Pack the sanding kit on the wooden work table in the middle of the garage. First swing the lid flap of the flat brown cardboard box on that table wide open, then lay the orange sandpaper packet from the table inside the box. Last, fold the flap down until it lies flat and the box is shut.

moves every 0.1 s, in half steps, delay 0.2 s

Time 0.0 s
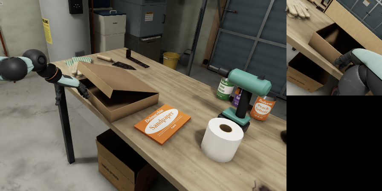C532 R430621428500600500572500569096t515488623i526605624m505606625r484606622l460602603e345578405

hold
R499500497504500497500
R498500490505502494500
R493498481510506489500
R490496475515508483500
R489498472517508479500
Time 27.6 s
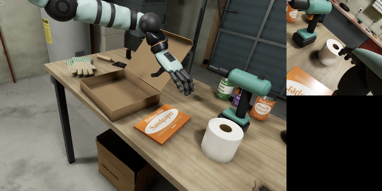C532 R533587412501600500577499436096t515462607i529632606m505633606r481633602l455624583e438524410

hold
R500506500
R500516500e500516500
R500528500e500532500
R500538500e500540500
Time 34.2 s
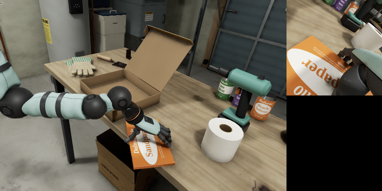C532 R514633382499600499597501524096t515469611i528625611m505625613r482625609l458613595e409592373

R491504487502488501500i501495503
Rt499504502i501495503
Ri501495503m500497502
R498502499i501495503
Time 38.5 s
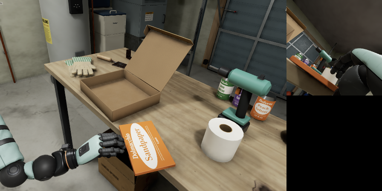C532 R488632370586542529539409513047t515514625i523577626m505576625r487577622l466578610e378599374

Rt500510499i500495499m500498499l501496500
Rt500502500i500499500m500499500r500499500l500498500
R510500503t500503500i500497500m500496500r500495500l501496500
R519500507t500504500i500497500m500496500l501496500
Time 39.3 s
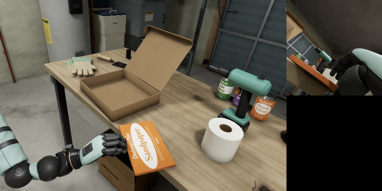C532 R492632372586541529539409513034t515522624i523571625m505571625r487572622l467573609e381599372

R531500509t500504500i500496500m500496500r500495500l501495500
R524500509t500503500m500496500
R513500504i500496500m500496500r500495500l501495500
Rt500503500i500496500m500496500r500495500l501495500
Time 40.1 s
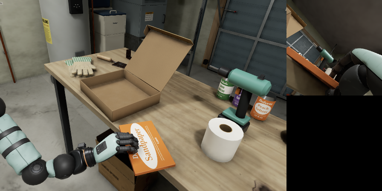C532 R501632374586541530538409514020t515528624i522563625m505564625r488562622l469563609e386598370

Rt500503500i500495500m500496500r500495500l501494500
Rt500499500i500501500m500495500r500497500l501494500
Rt500506499i500497499m500499500l500499500
Rt501515495i499492497m500498498r500497499
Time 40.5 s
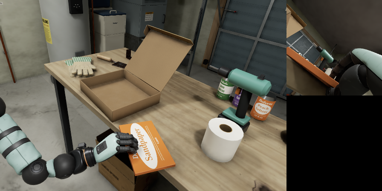C532 R501632374586541530538409514013t515531624i522559626m505559625r488557622l470556610e386598370

Rt502523492i499488496m500496497r500496498
R500488500t502519493m500494497
R500470500t502518494i499487495m500492497l500499500
R498454504i499487495
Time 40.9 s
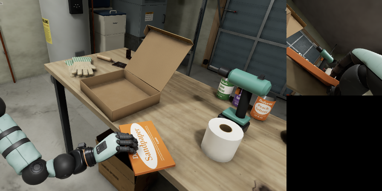C532 R501631374586541530538409514009t515535623i521559625m505560625r488556622l470556610e385598370

R497444507499500502500t502518494i499487495l500498500
R496432518497498505500
R495422529498496508500
R492416539497494510500
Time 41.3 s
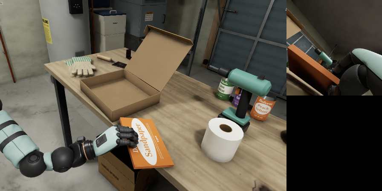C532 R501621376585542530540409515008t515536623i521559625m505558625r489555621l470554610e378599375

R488412548495492511500
R486416557495490511500
R485426568495490511500
R482444578496490509500
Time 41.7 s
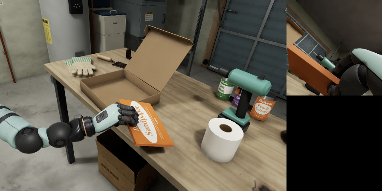C532 R499605384581549533546413519008t515536623i521559625m505558625r489555621l471554610e372599378

R481462586497490507500
R478478592497490505500
R477488593498490504500
R478496592498488504500
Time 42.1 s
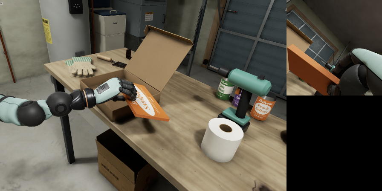C532 R495592401574557537551418525008t515536623i521559625m505558625r489555621l471554610e368599379

R477502593496488503500
R479502594496490503500
R477504593498490504500
R479502594499490502500
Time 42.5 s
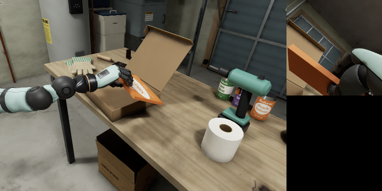C532 R490591422568560541551420531008t515536623i521559625m505558625r489555621l471554610e365599377

R477504593498490504500
R479504590498490504500
R482502584499490502500
R485502568499492502500
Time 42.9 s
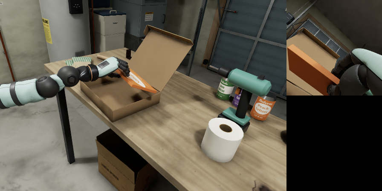C532 R484593445563563546551423537008t515536623i521559625m505558625r489555621l471554610e368599375

R489502546
R493500523500498500500
R497500507500498500500
hold
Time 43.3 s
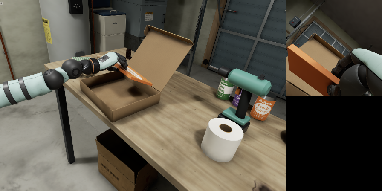C532 R481593458560564548550423540008t515536623i521559625m505558625r489555621l471554610e372599376

hold
R503512504496496503500
R506530510491492505500t503517494i499486495m500492496
R508546511490492506500
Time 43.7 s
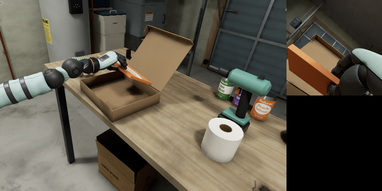C532 R481593459559564548550423540008t515536623i521559625m505558625r489555621l471554610e372599376

R506556510492494507500
R507562508492498507500
R506562505492500507500t501513496i499489496m500495498r500499500
R501550503494502508500t500504499i500496499m500498499
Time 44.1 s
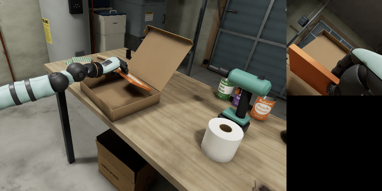C532 R482605461553571547552429549008t516536623i521559626m505558625r489555621l471554610e375599378

R498536499494502508500t500499500i500501500m500501500r500501500
R495528496493504510500l500501500
R493524492491506514500i500501500m500501500r500501500l500502500
R490520493491506514500t500500499i500501500m500501500r500501500
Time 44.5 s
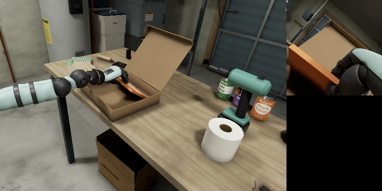C532 R482614462550575543556434551010t516534624i522559626m505559625r488555622l471554610e375599378

R492520494491504514500t500498500i500503500m500503500r500503500l499503500
R492520494489502513500t500494500i501508500m500508500r499509500l499505500
R492516494490502511500t500489500i501512499m500513500r499512500l498510500
R492516494490500511500t499485500i501514499m500515500r499513500l497514500
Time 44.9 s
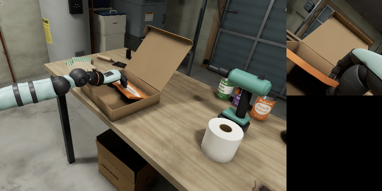C532 R480620460542584535565445553017t516530624i522562626m505562625r488558621l470557609e375599378

R492514494490500511500t499487501i501511500m500511500r499513500l496518500
R495510496490500511500t500490500i501509500m500508500r499512500l497515500
R495506496492500512500t500492500i501508500m500508500r499512500l497512500
R496504494492500512500t500491500i501509500m500509500r499511500l498511499
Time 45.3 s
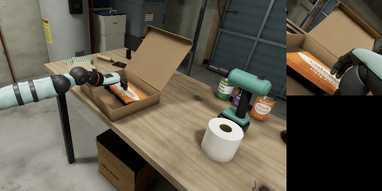C532 R478623458536588529568453556046t515516624i523577625m505577625r487573621l467572610e376599378

R494504495491500509500t500490500i501510500m500510500r499511500l498509499
R495502496491500509500t500489500i501510500m500511500r499511500l498509498
R495502497494500508500t500490500i501510500m500511500r499510500l498508497
R498500499496500505500t500494500m500507500
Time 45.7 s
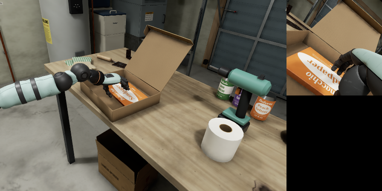C532 R477625457528593523572464559072t515503624i524590625m505590625r485590622l463590609e378599380

R498500499
Rr500501500
hold
R500498500t500502500i500498500m500498500r500498500l500499501
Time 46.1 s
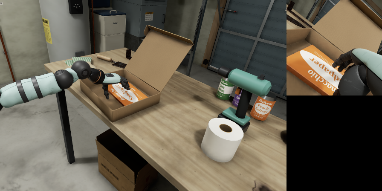C532 R476625456525595520573468560088t515495624i525598625m505598625r485598622l462595607e379599380

R500482500t500501500i500499500m500499500r500496500
R502462501t500506501i500497501m500498500
R504436502t500501500i500498500r500499500l500501500
R505416504t500501500i500499500l500500501
R517408515501500498500t500506501i500497500m500498500
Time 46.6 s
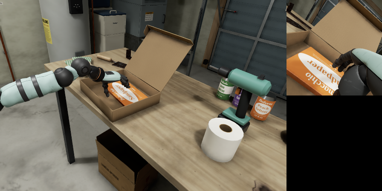C532 R476621456525595520573468560085t515497625i525597626m505597625r485595622l462594607e379599381

R532410526t500500499i500499500m500499500l500501500
R548418539503500499500t500501500l500501500
R557428548504500497500t500506500i500497500m500498500
R559434553504500497500t500499500i500501500m500499500
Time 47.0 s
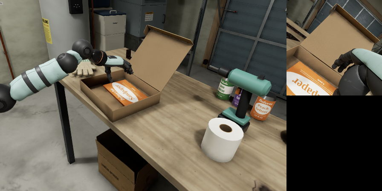C532 R480602460526594521573467560078t515501625i525594626m505595625r485595622l462594607e389598386

R559434553504500497500i500501500
R562434552503500495500
R560434551503500495500
R560434551504500495500
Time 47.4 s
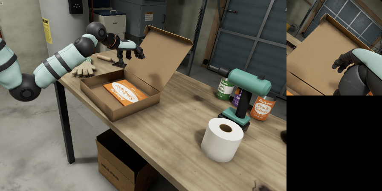C532 R493586471528593523572464559078t515501625i525594626m505594625r485595622l462594607e406591398

R561434549
R560434551504500497500
R560434551504500495500
R560436551503500495500
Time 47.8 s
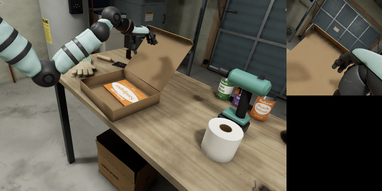C532 R508570483531592525571460558079t515499625i525594626m505594625r485595622l462594607e424578411

R562438552502500496500t500501500m500498500r500498500l500499501
R568452557500500500500t501500500i500501500m500499500r500497500l501497501
R570476558497500505500t500505500i500498500m500499500r501494500l501495502
R557516548493500510500t500501500i500499500m500499500r500499500l501494502
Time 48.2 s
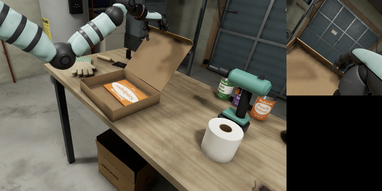C532 R522556495533591527570458557079t515500625i525594626m505593625r485594622l462593608e435562421

R543552534489500513500t500503500i500496500m500495500r500497500l502493501
R529570523490500511500t500504500i499494500r500495500
R519564516493500505500i500496500m500495500l501497500
R511554510496502505500t500504500i500496500m500495500r500495500l501496500
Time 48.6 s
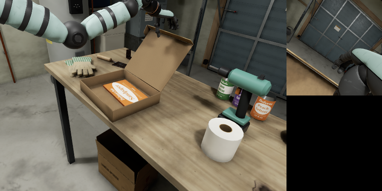C532 R533560504526594522573466560074t515502625i525592626m505591625r485591622l464586610e441550426

R508540506t500504500i500496500m500495500r500495500
R505522504t500504500m500495500r500495500l501497500
R500510500500500500500t500504500i500496500m500495500r500495500l501497500
R500502500t500504500i500496500m500495500r500495500l501497500
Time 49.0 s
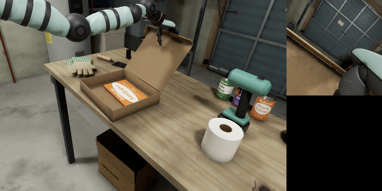C532 R536572507522596518574471560061t515508625i524585626m505584625r486583622l465580610e443545428

Rt500504500i500496500m500495500r500495500l500501500
Rt500504500i500495500m500495500r500495500
Rt500504500i500495500m500495500r500495500
Rt500504500i500495500m500495500r500495500l500501500
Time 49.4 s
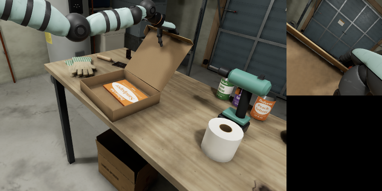C532 R536572507522596518574471560051t515513625i524581626m505577625r487576622l465579610e443545428

Rt500499500i499494500m500495500r500495500l500501500
Ri499494500m500495500r500495500
Ri499494500m500495500r500495500l500501500
Ri499494500m500495500r500495500
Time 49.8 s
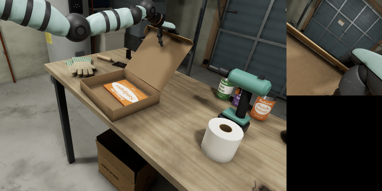C532 R536572507522596518574471560044t515514625i523575626m505572625r487571622l465580610e443545428

Ri500499500m500495500r500495500l500501500
R498500499m500495500r500495500l500501500
R490494493504500495500m500495500r500495500
R482484487508500488500m500495500r500500499l500501500
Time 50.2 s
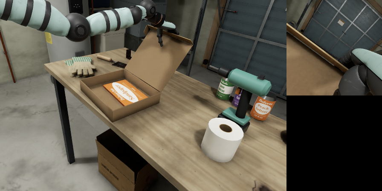C532 R536572507522596518574471560039t515513625i522570626m505564625r488564622l465581610e443545428

R470478474512500484500m500495500r500501500
R460470467519498478500m500495500l500501500
R453468460521500475500m500494500
R448470457522500473500m500497500l500501500
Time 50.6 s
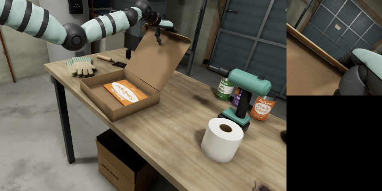C532 R533569504529593524572462559037t515513625i523570626m505559626r488563621l464583610e438556425

R444474455523500471500t500509499i500496499m500499499r500499499
R443480452525500472500t501515498i499493498m500499498r500498499
R442486454525500472500t501518497i499492498m500497498
R443490452524500469500
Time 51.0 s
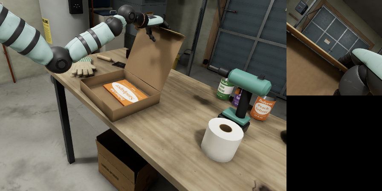C532 R522561495547580538562440551034t515513625i522569626m505556626r488563622l464584610e426575415

R441496452524500469500t501516498m500496499
R439502451526500470500t501513499i500495500m500497499
R435508446522500473500t500505500i500498500m500499500r500499500
R429516441517500479500t500499500i500500499m500501500r500501500
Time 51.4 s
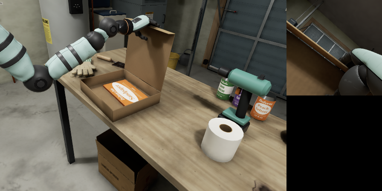C532 R508558484563558551545419537030t515516624i522566625m505555625r488563621l464584610e406591400

R425524439511498487500i500501500l500501500
R427532440503498495500t500497500m500502500r500502500l500502500
R429536441499500502500i500502500m500502500r500502500
R429540444497500505500t500496500i500502500m500503500r500503500l500502500
